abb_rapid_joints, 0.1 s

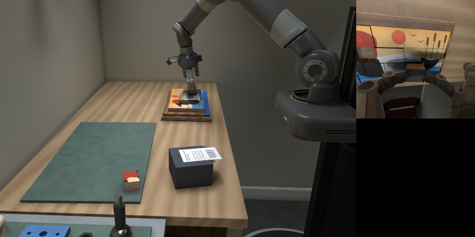R joints 26 44 -27 85 -10 63 23, 469 -478 97, -14 -16 -98, 2 -99 16, 37, tips 0 -32 158, 30 116 163, 0 28 160, -30 116 163. Torso joints 765. Base. Camera 457 1046 527, 5 -93 -37, -100 -5 0
MoveAbsJ [26.1,43.8,-26.7,85.2,-9.8,62.6,22.7], vmax, fine, tool0;
g_MoveTo 36.9;
Set_thumb [0.0,-31.9,158.0];
Set_index [30.3,116.4,163.4];
Set_middle [0.0,28.2,159.9];
Set_ring [-30.3,116.4,163.4];
Set_torso [764.6];
Set_base [0.0,0.0,0.0];

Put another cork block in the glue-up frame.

MoveAbsJ [26.0,43.9,-26.6,85.7,-9.6,61.9,23.0], vmax, fine, tool0;
g_MoveTo 34.1;
Set_thumb [0.0,-31.3,157.4];
Set_index [30.3,116.1,163.7];
Set_middle [0.0,26.6,159.2];
Set_ring [-30.3,116.1,163.7];
